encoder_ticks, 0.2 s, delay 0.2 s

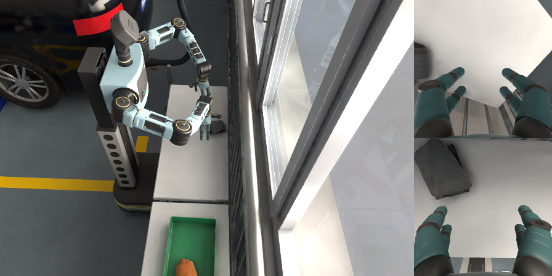R joints 76 19 -100 91 -103 76 -18, 435 -26 96, -1 0 -100, 4 -100 0, 112, tips 18 -66 131, 19 66 131, -19 66 131, -19 -66 131. L joints 87 55 -108 114 79 -80 3, 407 234 135, -5 13 -99, -52 84 13, 60, tips 18 39 131, 19 -38 132, -19 -39 131, -19 38 131. Torso joints 728. Base. Camera 459 -1157 1462, 0 62 -79, 100 3 2
2916,2267,910,3081,875,2916,1842,112,18,-66,131,19,66,131,-19,66,131,-19,-66,131,3041,2671,825,3346,2944,1133,2085,60,18,39,131,19,-38,132,-19,-39,131,-19,38,131,728,0,0,2048

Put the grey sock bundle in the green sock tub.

2886,2031,920,2759,896,2900,1655,112,19,-67,132,19,66,131,-19,66,131,-19,-66,131,3018,3008,812,3459,2903,1217,1930,61,18,39,131,19,-38,132,-19,-39,131,-19,39,131,728,0,0,2048
